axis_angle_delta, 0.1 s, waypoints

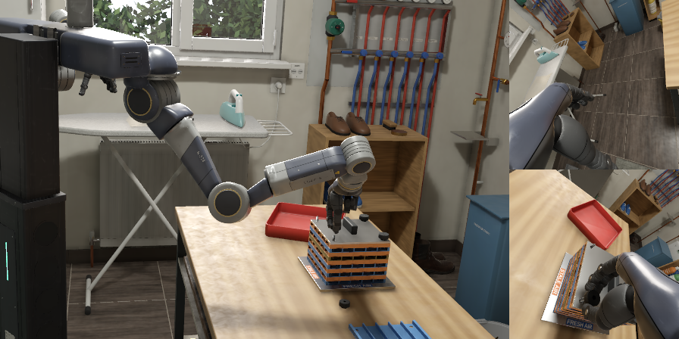R 400 -529 168, -1 0 -100, 73 69 0, 19, tips 14 28 124, 24 60 125, 7 63 125, -11 43 56, -22 42 51. L 336 357 364, 0 0 -100, -100 0 0, 96, tips 15 12 123, 21 -106 124, 4 -106 125, -13 -107 122, -28 -104 102. Base. Camera -905 -1399 746, 72 63 -28, 67 -74 6

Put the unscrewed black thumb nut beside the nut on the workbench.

right position: -3.6 -1.6 1.1; rotation: -0.01 0.00 -1.00 28.7; gripper: 0.3; thumb: 0.2 0.8 -0.2; index: 0.0 -0.2 -0.1; middle: 0.0 -0.5 -0.2; ring: 0.1 0.0 0.0; little: 0.1 -0.2 0.0
left position: 0.0 0.0 0.0; rotation: -0.28 -0.96 -0.04 0.1
base: 0.0 0.0 0.0
